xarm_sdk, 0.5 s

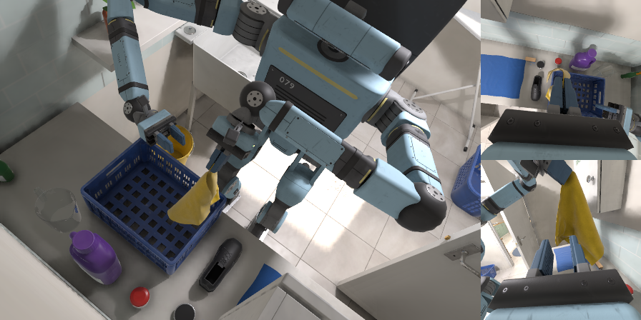R 537 -189 1332, 17 96 20, 98 -17 0, 30. L 590 -35 1460, 71 0 -71, 0 -100 0, 2. Camera 935 116 2107, -52 -15 -84, -56 80 20
right.set_servo_cartesian([537.4, -189.1, 1332.4, 1.2, -78.3, -101.2])
right.set_gripper_position(275)
left.set_servo_cartesian([590.0, -34.8, 1459.9, -179.9, -45.0, 0.2])
left.set_gripper_position(17)

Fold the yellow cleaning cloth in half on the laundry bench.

right.set_servo_cartesian([543.2, -140.5, 1291.8, 3.9, -86.0, -103.8])
left.set_servo_cartesian([592.5, -28.7, 1460.5, -179.6, -45.1, 15.0])
left.set_gripper_position(0)
